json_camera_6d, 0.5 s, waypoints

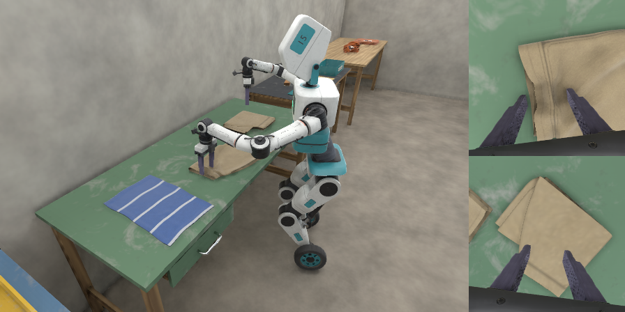R 87 -370 1940, 2 85 53, 5 -53 85, 60. L -147 67 1525, -3 83 56, 54 -45 71, 72. Base. Camera 1681, -2 -85 -52
{"right": {"position": [0.087, -0.370, 1.940], "rotation": [-0.999, -0.011, 0.048, 0.047, -0.529, 0.847], "gripper": 0.060}, "left": {"position": [-0.147, 0.067, 1.525], "rotation": [-0.842, -0.323, 0.433, 0.539, -0.454, 0.709], "gripper": 0.072}, "base": [0.000, 0.000, 0.000]}

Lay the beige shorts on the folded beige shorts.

{"right": {"position": [0.087, -0.370, 1.940], "rotation": [-0.999, -0.011, 0.048, 0.047, -0.529, 0.847], "gripper": 0.060}, "left": {"position": [-0.130, 0.034, 1.495], "rotation": [-0.846, -0.319, 0.427, 0.532, -0.457, 0.713], "gripper": 0.072}, "base": [0.000, 0.000, 0.000]}
